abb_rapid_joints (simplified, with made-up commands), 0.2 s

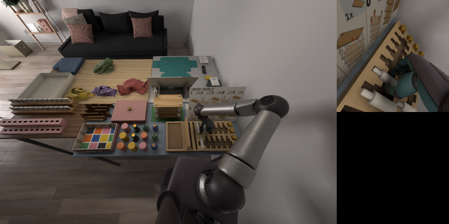R joints 16 74 46 102 91 -77 -37, 456 48 46, -25 1 -97, 36 -93 -11, 15, tips 15 26 124, 15 68 126, 6 43 72, -10 41 63, -21 39 56. Torso joints 798. Camera 7 180 869, 49 20 -85, 38 -92 0
MoveAbsJ [16.0,73.7,45.9,101.6,91.5,-76.7,-36.9], v10, fine, tool0;
g_MoveTo 15.1;
Set_thumb [15.1,25.7,124.3];
Set_index [15.3,68.2,125.7];
Set_middle [6.1,43.4,71.7];
Set_ring [-9.6,40.8,62.8];
Set_little [-21.5,39.2,56.3];
Set_torso [797.5];

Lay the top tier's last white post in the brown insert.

MoveAbsJ [16.0,68.6,49.6,105.8,92.1,-76.7,-33.3], v150, fine, tool0;
g_MoveTo 14.7;
Set_thumb [15.0,25.9,124.3];
Set_index [15.2,67.4,125.8];
Set_middle [6.2,43.4,73.5];
Set_ring [-9.6,40.0,64.6];
Set_little [-21.4,39.1,57.9];
